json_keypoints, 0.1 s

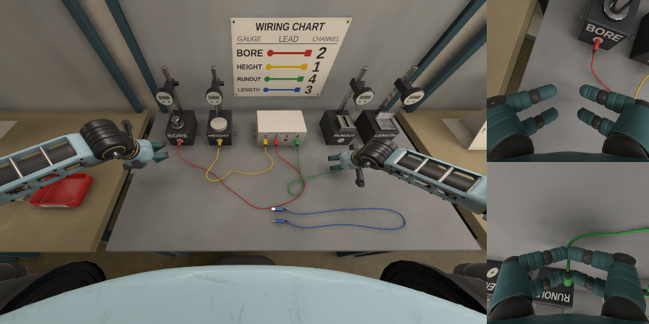R 489 -388 33, 42 -11 -90, -2 99 -13, 0, tips 19 -6 109, 19 5 109, -19 11 108, -19 -11 108. L 453 310 127, 40 7 -91, 31 -95 6, 26, tips 19 21 109, 19 -21 109, -19 -21 109, -19 21 109. Base. Head 0 57. Camera 122 0 618, 54 0 -84, 0 -100 0
{"right": {"points": [438.7, -375.1, 141.0, 489.6, -397.8, 34.3, 489.1, -377.9, 31.7], "thumb": [18.6, -5.6, 108.8], "index": [18.6, 5.5, 108.8], "middle": [-18.6, 10.8, 107.7], "ring": [-18.6, -11.2, 107.9]}, "left": {"points": [404.8, 301.1, 236.3, 460.2, 288.0, 128.2, 446.1, 332.0, 125.5], "thumb": [18.6, 21.4, 109.1], "index": [18.6, -21.0, 109.4], "middle": [-18.6, -20.9, 109.2], "ring": [-18.6, 20.9, 109.0]}, "base": [0.0, 0.0, 0.000], "head": [-0.002, 0.999]}

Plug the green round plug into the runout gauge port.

{"right": {"points": [461.1, -406.4, 120.6, 512.4, -432.4, 14.8, 512.3, -412.6, 11.8], "thumb": [18.6, 7.4, 96.2], "index": [18.6, -13.9, 89.2], "middle": [-18.6, -8.2, 89.9], "ring": [-18.6, 7.9, 90.1]}, "left": {"points": [405.0, 300.8, 236.2, 460.4, 287.9, 128.1, 446.3, 331.6, 125.4], "thumb": [18.6, 21.0, 109.8], "index": [18.6, -21.0, 109.5], "middle": [-18.6, -20.9, 109.7], "ring": [-18.6, 21.8, 109.4]}, "base": [-0.1, 0.0, 0.000], "head": [-0.004, 0.998]}
